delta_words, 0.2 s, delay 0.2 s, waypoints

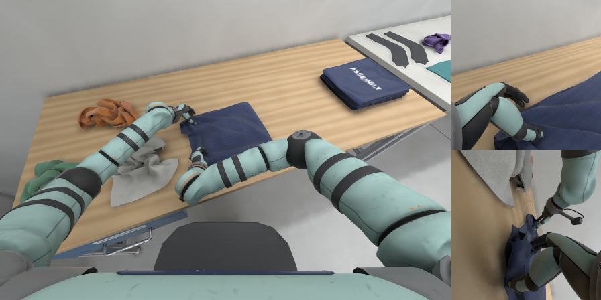R -67 553 286, 39 84 37, -44 -18 88, 51, tips 13 7 104, 18 71 105, 3 71 105. L -140 552 504, 56 81 14, 28 -4 -96, 51, tips 13 -7 104, 18 -71 106, 3 -71 105. Base. Head 0 53. Camera 1375, 0 86 52, 100 0 0

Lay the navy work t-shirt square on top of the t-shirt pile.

R down 5 open 1t500500500i500500500m500501500 L down 5 open 1t500500500i500500500m500500500 B500500500
